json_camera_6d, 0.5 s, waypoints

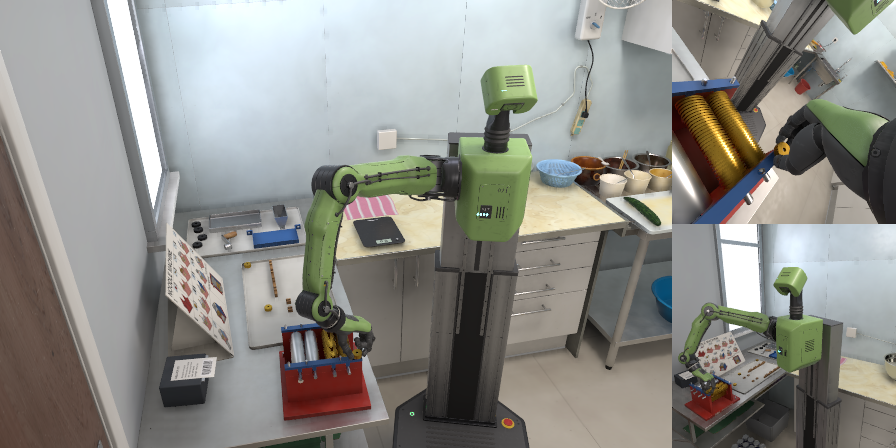R 52 330 1401, 12 91 40, 84 -30 45, 16, tips 15 32 124, 24 62 125, 5 63 125, -10 40 62. Base. Camera 1973, -3 -87 -49
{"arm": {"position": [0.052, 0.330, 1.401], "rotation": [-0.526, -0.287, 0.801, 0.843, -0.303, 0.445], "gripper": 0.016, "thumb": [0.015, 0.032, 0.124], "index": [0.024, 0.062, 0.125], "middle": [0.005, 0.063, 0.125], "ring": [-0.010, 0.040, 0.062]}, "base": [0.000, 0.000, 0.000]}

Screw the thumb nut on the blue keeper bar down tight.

{"arm": {"position": [0.053, 0.329, 1.401], "rotation": [-0.451, -0.325, 0.831, 0.889, -0.248, 0.385], "gripper": 0.001, "thumb": [0.018, 0.053, 0.116], "index": [0.022, 0.051, 0.121], "middle": [0.005, 0.053, 0.120], "ring": [-0.010, 0.041, 0.058]}, "base": [0.000, 0.000, 0.000]}
